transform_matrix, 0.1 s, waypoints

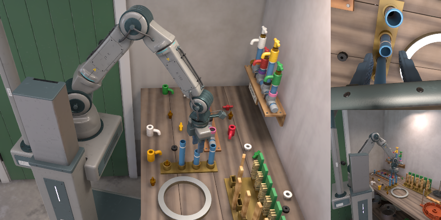R 88 -469 893, 0 -1 -100, -85 -53 1, 41. Base. Camera -893 -564 1898, 75 17 -64, 23 -97 1
matrix: 0.530 -0.848 -0.003 0.088 -0.848 -0.530 -0.006 -0.469 0.003 0.006 -1.000 0.893; gripper: 0.041
base: 0.000 0.000 0.000

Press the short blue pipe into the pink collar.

matrix: 0.530 -0.848 -0.004 0.089 -0.848 -0.530 -0.007 -0.470 0.003 0.007 -1.000 0.874
